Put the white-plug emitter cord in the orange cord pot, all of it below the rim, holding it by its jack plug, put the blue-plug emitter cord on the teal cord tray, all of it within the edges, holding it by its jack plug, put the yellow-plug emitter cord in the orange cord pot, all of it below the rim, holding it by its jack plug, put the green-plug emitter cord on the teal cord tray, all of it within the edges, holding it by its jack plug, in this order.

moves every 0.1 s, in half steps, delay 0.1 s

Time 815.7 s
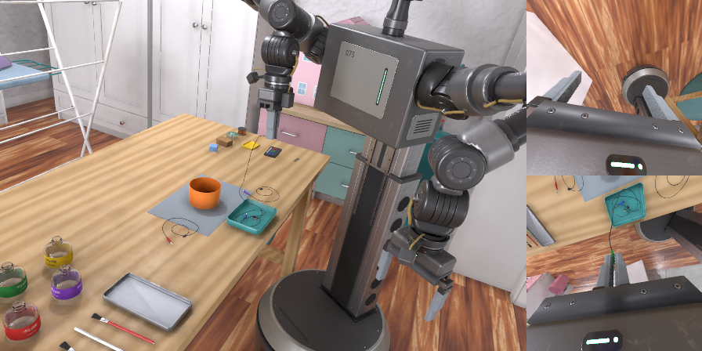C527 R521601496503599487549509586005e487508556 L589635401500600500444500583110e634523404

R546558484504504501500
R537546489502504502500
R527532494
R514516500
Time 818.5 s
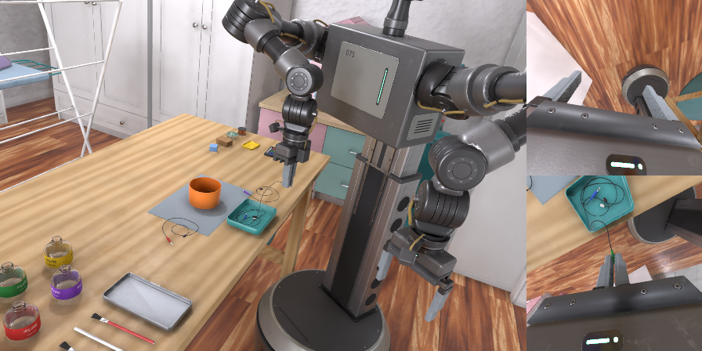C527 R536635499501600496562503578005e494532534 L589635400500600500444500583110e634523404

R494546533504508499500
R492546531504508499500
R490546530504508501500
R484544530502508502500
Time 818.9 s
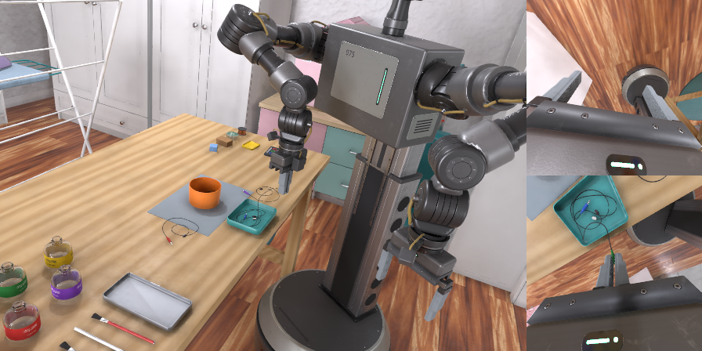C527 R535644505501600498566501575005e492540535 L589635401500600500444500583110e634523404

R480544531502508502500e485530510
R474546532502508500500e480532517
R468546531502508500500
R463544527500508500500
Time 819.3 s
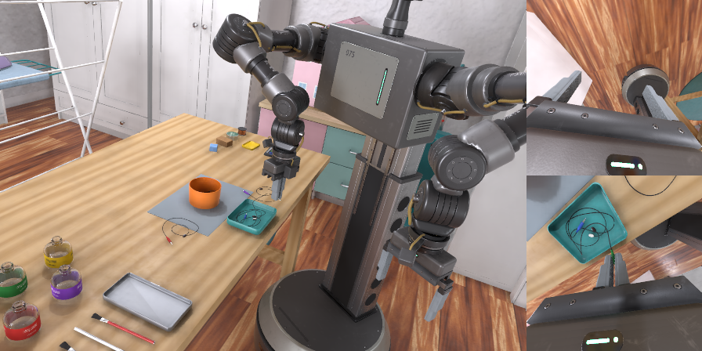C527 R530653511500600500570500571005e489547536 L589635401500600500444500583110e634523404

R465544521500508500500
R468542517500506500500
R475538511500506500500
R485534506500506502500
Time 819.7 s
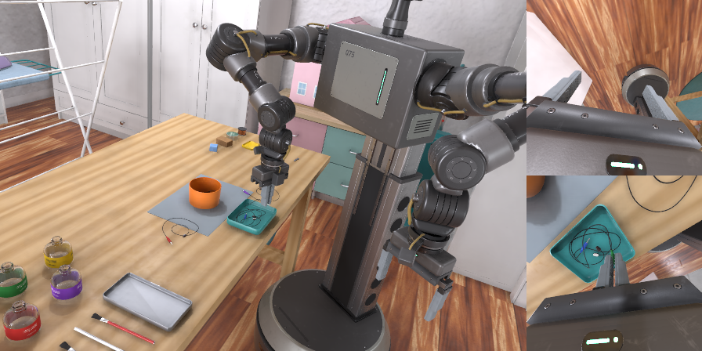C527 R524662515500600500574500568005e484554542 L589635401500600500444500583110e634523404

R494528503500506500500
R500522500500504500500
R500518500
R500514498500502500500
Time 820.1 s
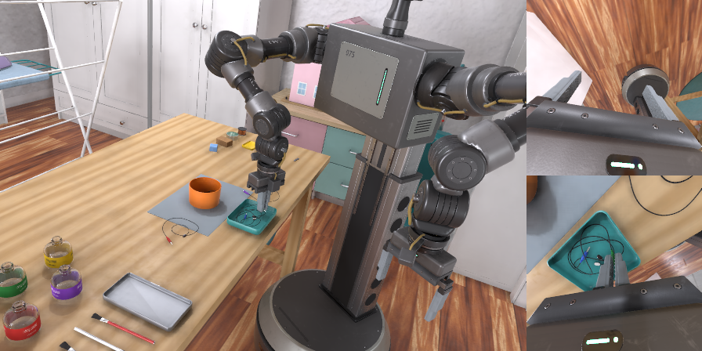C527 R522667516500600500576500565005e483559543 L589635401500600500444500583110e634523404

R500510500
hold
hold
R500500500
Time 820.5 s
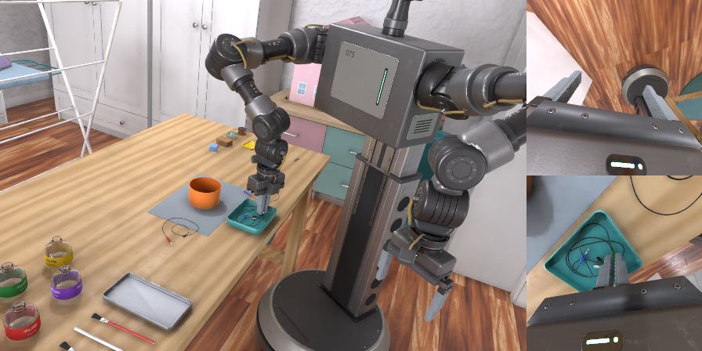C527 R522669516500600500577500564005e483561543 L589635401500600500444500583110e634523404

hold
hold
hold
R500500500500500500517
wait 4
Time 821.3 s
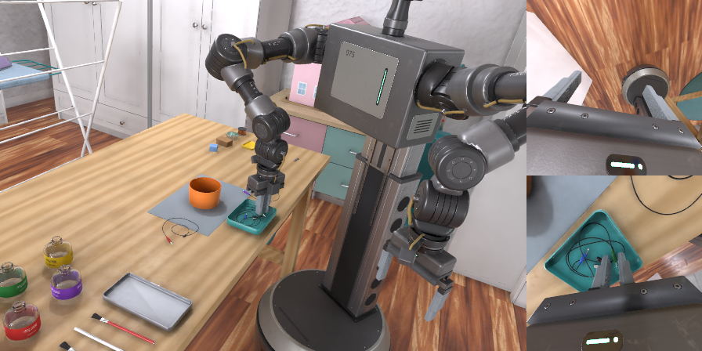C527 R522669515500600500577500564015e483561543 L589635401500600500444500583110e634523404

hold
R500496502
R500488502
R500468500e500470498
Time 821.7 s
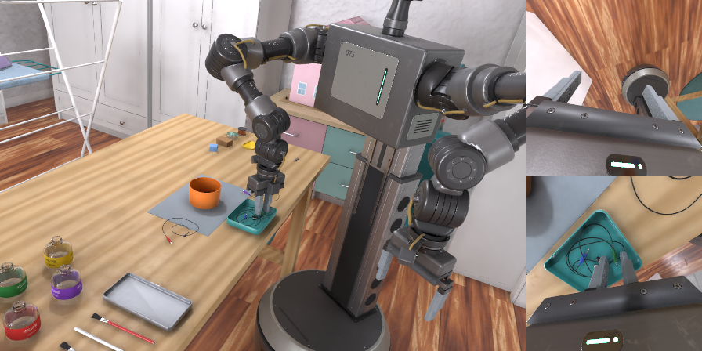C527 R522669516500600500576500564022e483561543 L589635401500600500444500583110e634523404

R500438500e498442498
R502406500e498416502
R502378500e499396510
R500366500e499384520
